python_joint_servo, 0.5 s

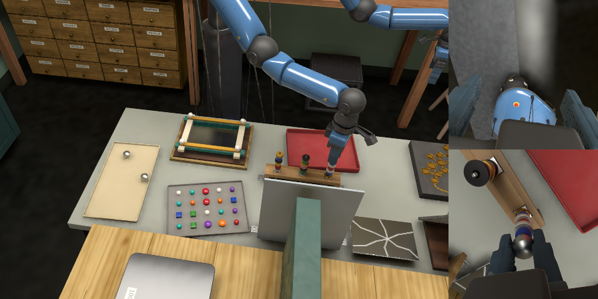R joints -14 43 52 -1 -94 167, 663 -80 154, 0 0 -100, -46 89 0, 24. L joints 35 36 66 1 -102 0, 547 528 169, 0 0 -100, 57 -82 0, 94. Torso joints 826. Base. Camera 1187 -816 1078, -58 36 -73, 53 85 0
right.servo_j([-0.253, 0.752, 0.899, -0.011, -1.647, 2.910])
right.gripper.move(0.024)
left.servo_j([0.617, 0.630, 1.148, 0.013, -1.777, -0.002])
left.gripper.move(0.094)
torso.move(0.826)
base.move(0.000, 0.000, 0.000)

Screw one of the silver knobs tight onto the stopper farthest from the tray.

right.servo_j([-0.251, 0.757, 0.890, -0.009, -1.643, 2.699])
right.gripper.move(0.039)
